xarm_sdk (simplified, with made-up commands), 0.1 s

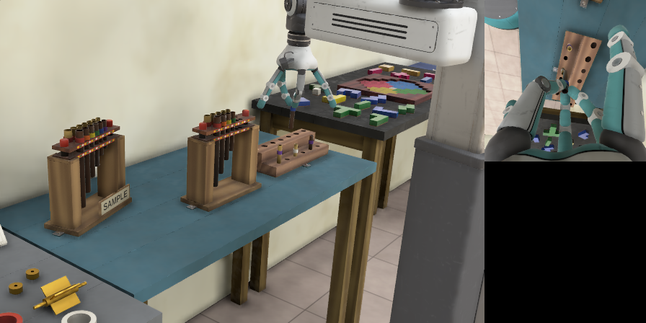R 550 -165 801, 1 0 -100, 88 -47 1, 6, tips 0 -11 146, 95 -31 143, 6 9 146, -7 9 146, -97 -32 141. Base. Camera -609 1001 1223, 71 -61 -34, -64 -77 5
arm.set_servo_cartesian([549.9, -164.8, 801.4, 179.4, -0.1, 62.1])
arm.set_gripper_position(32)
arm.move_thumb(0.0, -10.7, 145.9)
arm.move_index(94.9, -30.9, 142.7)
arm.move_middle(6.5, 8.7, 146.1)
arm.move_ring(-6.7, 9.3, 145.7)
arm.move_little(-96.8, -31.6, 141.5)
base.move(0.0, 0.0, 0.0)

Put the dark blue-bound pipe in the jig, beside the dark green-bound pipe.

arm.set_servo_cartesian([540.8, -120.1, 833.5, 179.8, -0.3, 62.1])
arm.set_gripper_position(0)
arm.move_thumb(0.0, 2.6, 138.0)
arm.move_index(92.9, -29.9, 143.7)
arm.move_middle(-0.6, -2.1, 138.3)
arm.move_ring(0.3, -0.7, 138.7)
arm.move_little(-92.8, -29.6, 143.5)
